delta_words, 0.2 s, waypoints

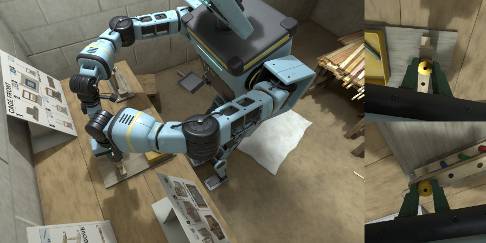R -334 756 558, 0 100 0, 34 0 -94, 23. L -242 756 390, -1 100 0, -94 -1 -35, 23. Base. Camera 886, 1 81 59, 100 -1 0

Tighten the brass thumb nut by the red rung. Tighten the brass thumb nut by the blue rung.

R up 2 cw 28 close 22 L right 0 cw 29 close 23 B499500500
